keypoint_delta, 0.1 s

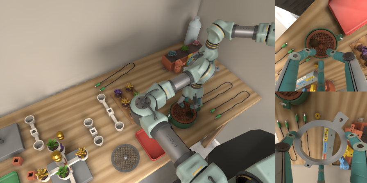R 371 762 739, 0 100 0, -7 0 100, 136, tips 0 -78 147, 66 38 147, -64 37 147. L 266 791 527, 0 100 0, -90 0 -43, 33, tips 0 25 146, 21 -12 146, -21 -12 146. Base. Camera 918, 3 80 60, 100 -3 0

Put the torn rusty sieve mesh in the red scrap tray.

R500500500499500515501500486t501523504i471481503m527484504 L500516499505499503494499498t500496499i495502499m504503499 B500500500
